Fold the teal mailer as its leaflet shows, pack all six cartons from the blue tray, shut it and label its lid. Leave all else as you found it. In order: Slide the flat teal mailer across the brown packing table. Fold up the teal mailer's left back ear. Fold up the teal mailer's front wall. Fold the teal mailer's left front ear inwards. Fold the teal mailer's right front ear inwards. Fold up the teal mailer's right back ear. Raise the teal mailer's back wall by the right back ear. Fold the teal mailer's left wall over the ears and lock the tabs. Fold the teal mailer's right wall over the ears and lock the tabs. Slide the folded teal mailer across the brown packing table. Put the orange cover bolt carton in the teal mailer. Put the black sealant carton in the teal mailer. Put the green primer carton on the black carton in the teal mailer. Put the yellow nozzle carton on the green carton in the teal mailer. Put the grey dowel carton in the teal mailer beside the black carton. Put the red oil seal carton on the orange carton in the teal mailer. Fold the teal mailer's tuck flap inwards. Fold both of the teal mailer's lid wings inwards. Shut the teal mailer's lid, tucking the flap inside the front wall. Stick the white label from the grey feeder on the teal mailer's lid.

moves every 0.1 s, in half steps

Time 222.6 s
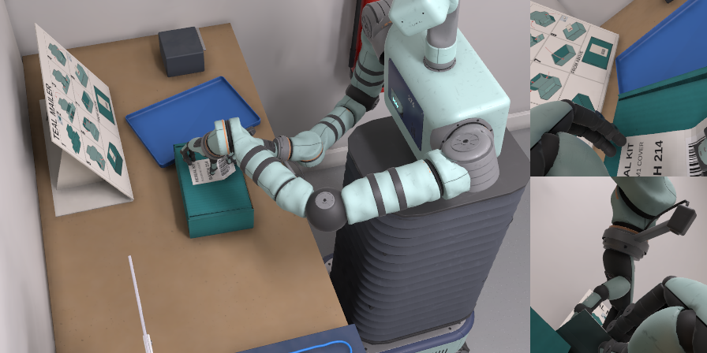C550 R488848559411540479461409491000t513535603i517542605m507542605e576862632 L470849554500600500582500443049t512492605i518430606m503430605e541803488

L503524503
L504514499
Rt502516493i499486493
Rt501506498i500495498m499497499 Lm501499501
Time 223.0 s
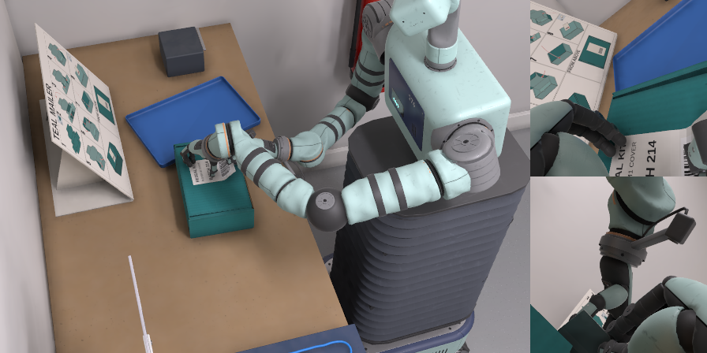C550 R488848559411541479460409491000t513535603i517541605m507542605e576862632 L470851555499600500582501443050t512492605i518429605m503430605e541805489

Rt500499500i500501500m500501500
Ri500502500m501502500 Lt501500500
Rt500499500i500502500m501502500
Rt500499500i500503500m501502500
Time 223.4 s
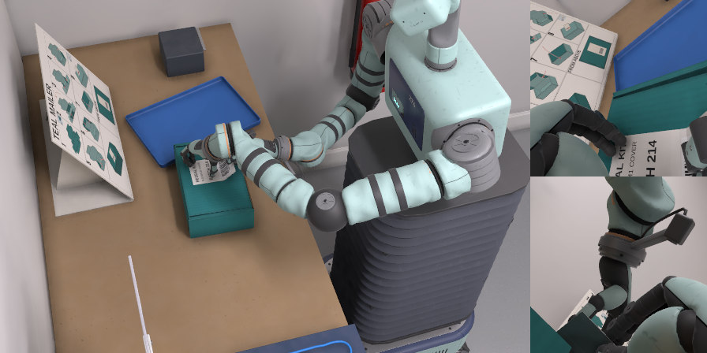C550 R488848559411541479461409491000t513532604i517543605m508544605e576862632 L470851555499600501582501443050t513492605i518429605m503430605e541805489

Rt500495500i500509501m500506500
Rt500493500i500508500m499506500
Rt500492501m498505500
Rt500494501m497502500
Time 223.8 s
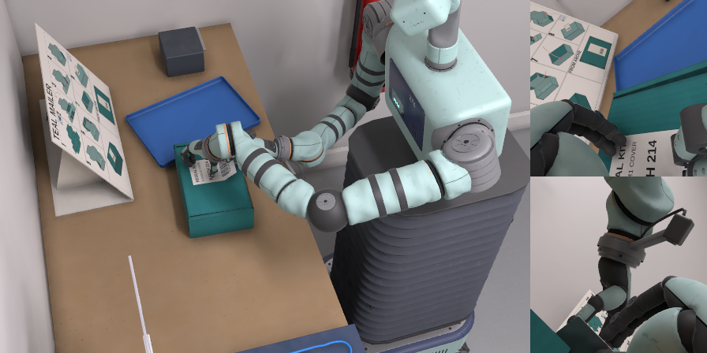C550 R488848559411540479461409491011t513527604i518550605m507551606e576862632 L470851555498600501582502443050t513492605i518429605m503430605e541805489

Rt500495501 L502508499497500497500
Rm498500500
Lm501498502
hold
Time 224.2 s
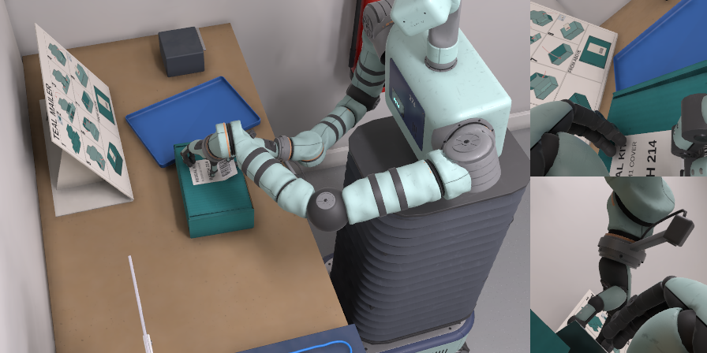C550 R488848559411541479461409491016t513523604i518551605m504551606e576862632 L470851555498600500582501443050t513492605i518429605m503430605e541805489

R500498500
R506498500
R513498502t499500500
R520498504
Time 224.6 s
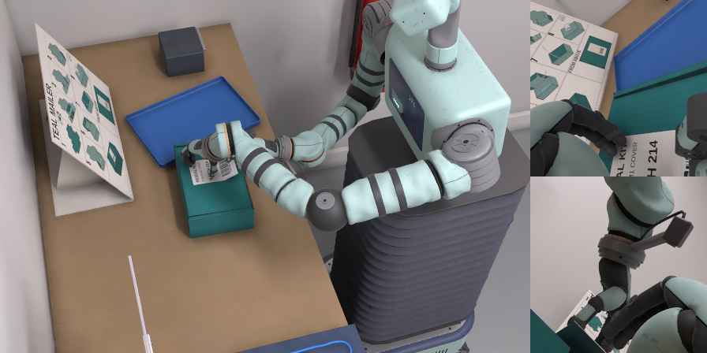C550 R489848559411541479461409491016t513523605i518551605m504551606e577862633 L470851555498600500582501443049t513492605i518430605m504431605e541805489

R527496506 Lm500496502
R532496507t501500500
R532496509t501497500i500504501m500504500 Lm499493502
R536494507t501496500 Li499498499m499493501
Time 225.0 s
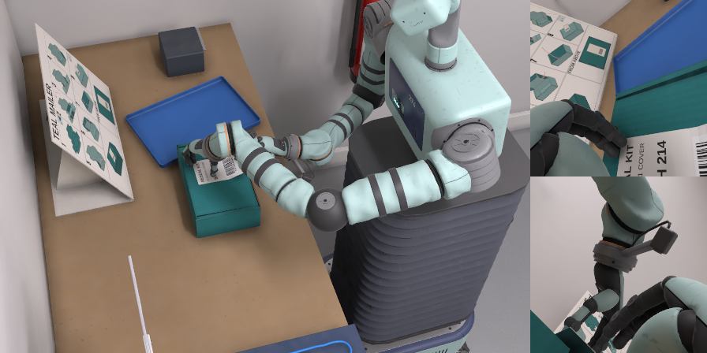C550 R495848560411540479461409491017t512523605i518552605m504552606e581861635 L470851555498600500582501443048t513492605i518431605m504432605e541805489

R539492509501500497500t500499500i500503500 L499506498i499498499m499493501
R545482511501500496500t500502500 L499488498m499493501
R547472516500500494500t500501500i500502500m500502500e535492518 L504470499499498498500t499500500m499492502
R513462540t500494500i500508500m500508500e510490532 L515464501500488500500i501500501m500499500
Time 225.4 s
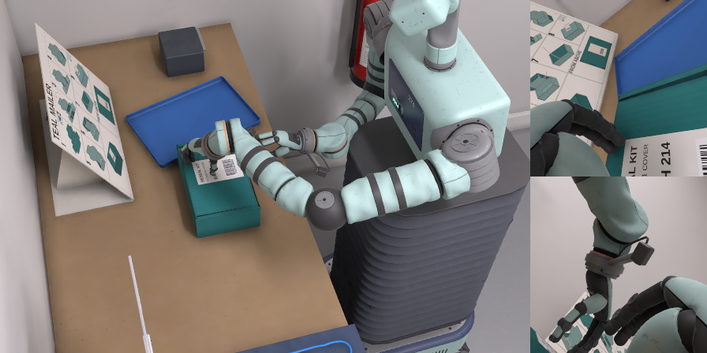C550 R504845563412544479457410490021t513522605i518555605m504556606e589860638 L470849555499600500582500443053t513492605i517429604m503425606e541803489

R473458561t500491500i500510500m500510500e484490543 L531472505500478500500m500503499
R454456572e471488547 L541488510499470498500m500504499e498486488
R450454573e467484548 L541500510499466498500i500501500m500503499
R450454573e464478552 L530512507500474500500
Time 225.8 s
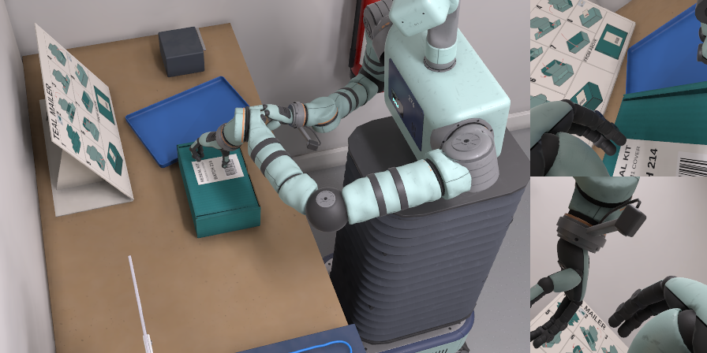C550 R495836578413544479457410490039t512514605i518565605m504565606e584857649 L478846557499600499592500462051t512492605i518429605m503428605e541801486

R454458567e463476550 L518522505500486500500
R473474540 L511528501
R492490513 L506526500
L504514499
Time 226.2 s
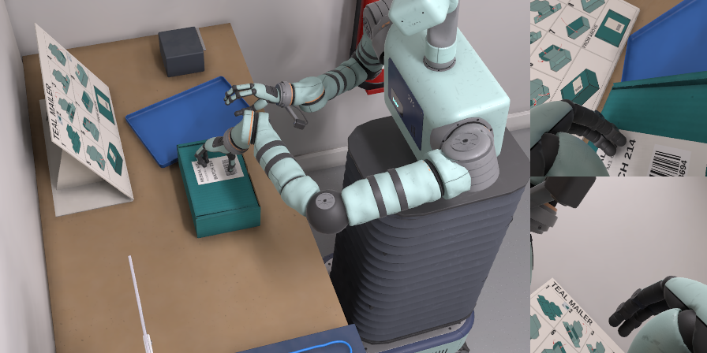C550 R489830587413544479457410490039t512513605i518565605m504566606e579854656 L480851558499600499595501468050t512492605i518430605m503430605e541804487

L503504497
L501484497
L503460495m500501501
L510444478
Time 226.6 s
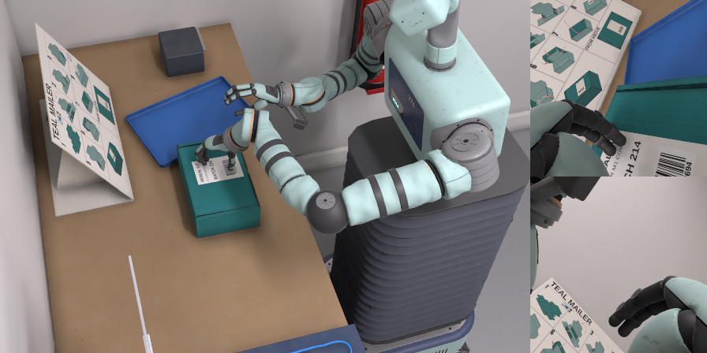C550 R488830587413544479457410490039t512513605i518565605m504566606e579854656 L480848557499600499595501468050t512492605i518429605m503429605e541802486

L521446453500498500500
L528450430
L531454414501498497500
L531456408499498498500
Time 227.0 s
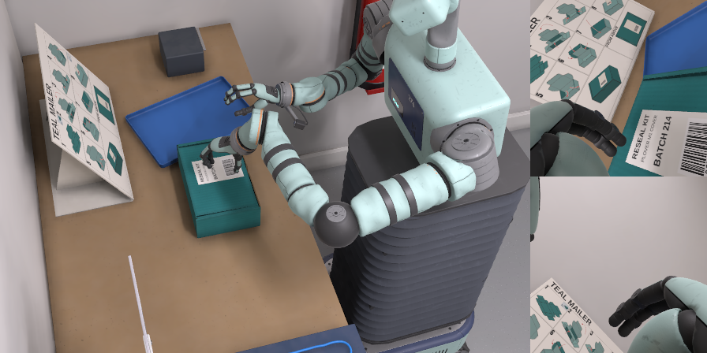C550 R489830587413544479457410490039t512513605i518565605m504566606e579854656 L485837543499600500595501469050t512492605i518430605m503429606e545796472

L531456408499498498500
L531458408499496498500
L531460414
L520474445
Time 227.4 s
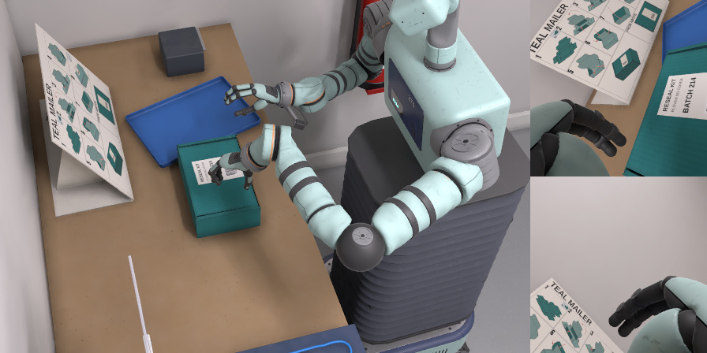C550 R489830587413544479457410490039t512513605i518565605m504566606e579854656 L491828524499600500596501471050t512492605i518430605m503429606e555791455

hold
hold
hold
hold
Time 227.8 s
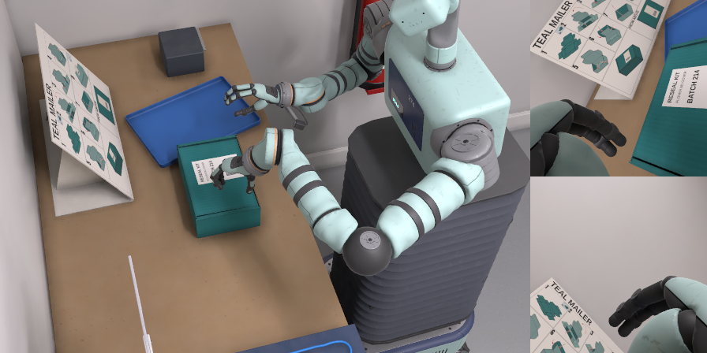C550 R489830587413544479457410490039t512513605i518565605m504566606e579854656 L492828522500600500596500471050t512492605i518430605m503429606e557790454

R504496499
L504496499
hold
hold
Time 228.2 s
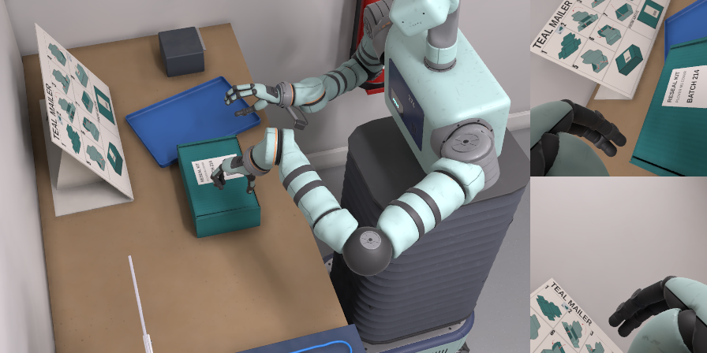C550 R489830587413544479457410490039t512513605i518565605m504566606e579854656 L492828522500600499596500471050t512492605i518430605m503429606e557790454

hold
hold
hold
hold
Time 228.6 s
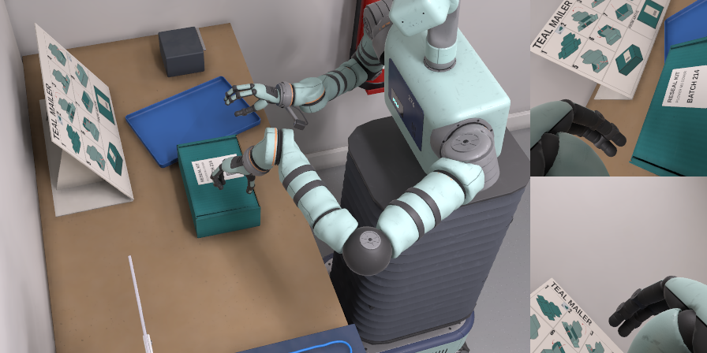C550 R489830587413544479457410490039t512513605i518565605m504566606e579854656 L492828522500600499596500471050t512492605i518430605m503429606e557790454

hold
hold
hold
hold
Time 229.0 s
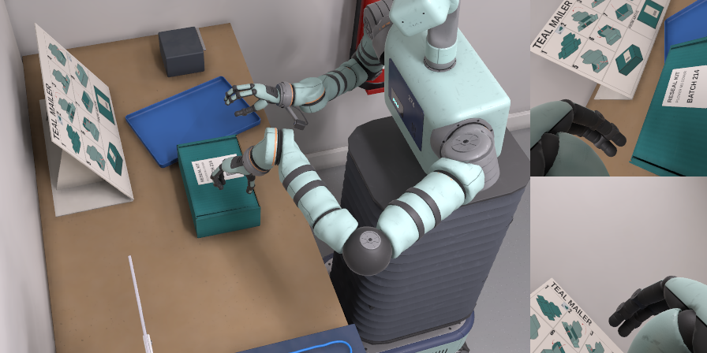C550 R489830587413544479457410490039t512513605i518565605m504566606e579854656 L492828522500600499596500471050t512492605i518430605m503429606e557790454

done
